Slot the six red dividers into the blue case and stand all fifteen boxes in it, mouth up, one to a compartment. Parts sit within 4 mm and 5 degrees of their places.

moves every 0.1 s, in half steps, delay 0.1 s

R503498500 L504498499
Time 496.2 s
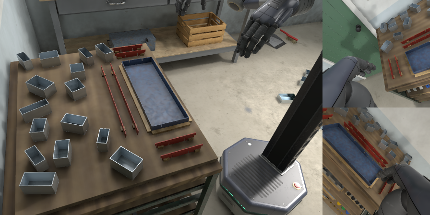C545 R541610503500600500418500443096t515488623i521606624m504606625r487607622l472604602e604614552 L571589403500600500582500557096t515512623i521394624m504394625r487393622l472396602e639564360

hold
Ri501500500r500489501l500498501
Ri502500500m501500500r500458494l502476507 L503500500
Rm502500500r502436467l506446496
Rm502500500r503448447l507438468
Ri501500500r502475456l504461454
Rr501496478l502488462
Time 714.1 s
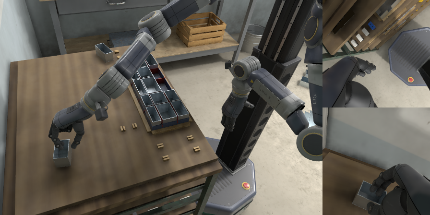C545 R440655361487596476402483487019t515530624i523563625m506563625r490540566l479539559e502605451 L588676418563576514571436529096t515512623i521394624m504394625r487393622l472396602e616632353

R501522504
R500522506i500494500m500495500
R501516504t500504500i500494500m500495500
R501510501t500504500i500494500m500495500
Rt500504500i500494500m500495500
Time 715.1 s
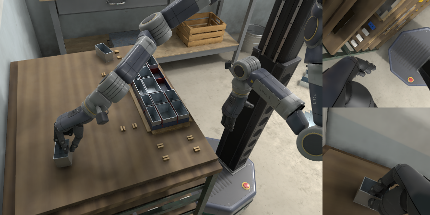C545 R440659361487596475402483487000t515538625i524551626m506553625r490540566l479539559e503607451 L588676418563576514571436529096t515512623i521394624m504394625r487393622l472396602e616632353

R558452526501490504500t502515495m499494497e477518558
R577456536501488504500i498493497m499493497r500500497e482522564
R588462539501486504500r500500497l501500498e491526561
R591466539501486504500l501501498e498528554
R594472539501486504500r500500497l500501498e500526548
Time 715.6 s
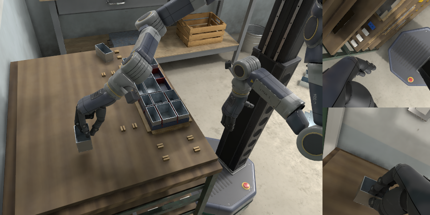C545 R456648368485595474405479478000t515540624i524551626m506552625r491540562l479540556e499612466 L588676418563576514571436529096t515512623i521394624m504394625r487393622l472396602e616632353

R594476539501486504500r500500497l500500498e503522542
R594480541503486506500e506522537
R594484541503486506500r499501498l500500498e510524532
R594490539501486504500e512522528
R581498535501488504500e513520524
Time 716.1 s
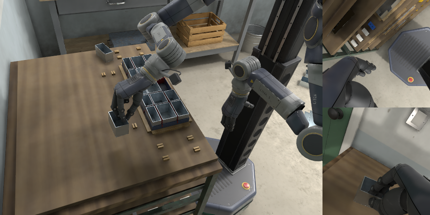C545 R484642380483595473410474465000t515540624i524551626m506552625r490540558l479540553e501619478 L588676418563576514571436529096t515512623i521394624m504394625r487393622l472396602e616632353

R563506528501490504500r500501499l500501499e513518518
R538506515e507510510
hold
Rr500501499l500501499
hold
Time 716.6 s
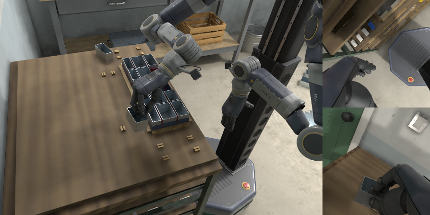C545 R495643384483595472413472460000t515540624i524551626m506552625r490541557l478541552e503623482 L588676418563576514571436529096t515512623i521394624m504394625r487393622l472396602e616632353

B500499499
B499493489
B497483472
B495474456
R494498514499500499500 B494469448
